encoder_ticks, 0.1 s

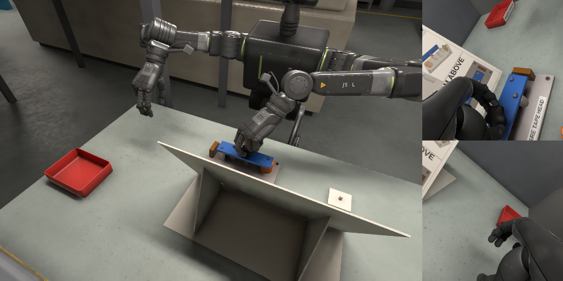R joints 112 64 -78 111 -104 84 -133, 521 -287 992, 0 0 -100, 100 0 0, 54, tips 15 12 125, 23 81 125, 6 81 125, -10 40 66, -22 39 60. L joints 124 34 -104 109 85 -55 42, 508 33 936, 0 1 -100, -78 62 1, 28, tips 16 -25 124, 24 -69 125, 5 -69 125, -9 -40 59, -21 -39 53. Torso joints 177. Base. Camera 1004 149 1426, -66 -32 -68, -44 90 1
3323,2772,1159,3312,866,3006,535,54,15,12,125,23,81,125,6,81,125,-10,40,66,-22,39,60,3461,2431,865,3287,3013,1428,2526,28,16,-25,124,24,-69,125,5,-69,125,-9,-40,59,-21,-39,53,177,0,0,2048

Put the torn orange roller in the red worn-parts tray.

3323,2772,1159,3313,866,3006,535,55,16,12,124,23,81,125,6,81,125,-10,40,66,-21,40,59,3380,2455,945,3214,3183,1438,2131,13,19,-65,107,21,-48,118,5,-48,116,-9,-41,57,-21,-40,52,177,0,0,2048
